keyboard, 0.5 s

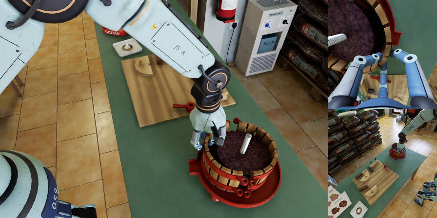R 110 589 406, 9 100 -3, -94 10 34, 19, tips 0 -7 146, 20 13 149, -17 14 149. Base. Camera 1491, -2 74 67, 100 3 0

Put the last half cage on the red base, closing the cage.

> f1 z26 thumb 0 -33 16 index 23 27 9 middle -23 27 9
